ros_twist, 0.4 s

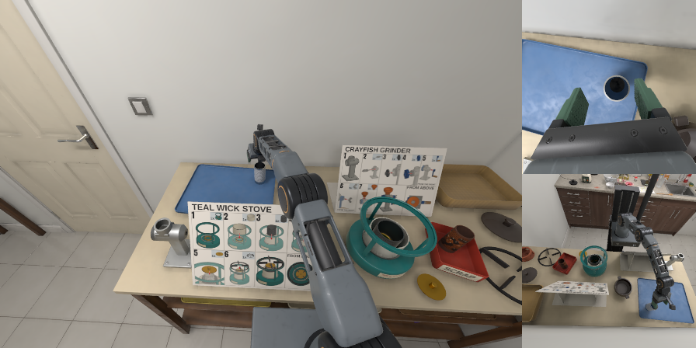R 764 210 173, 52 16 -84, 28 -96 0, 74. Base. Head 2 43. Camera 23 170 751, 73 3 -68, 4 -100 0

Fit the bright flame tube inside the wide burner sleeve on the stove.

twist: {linear: {x: 0.005, y: -0.021, z: -0.079}, angular: {x: -0.02, y: 0.00, z: 0.02}}
gripper: {position: 0.074}
cmd_vel: {linear: {x: 0.000, y: 0.000}, angular: {z: 0.000}}
head: {pan: 0.00, tilt: 0.00}
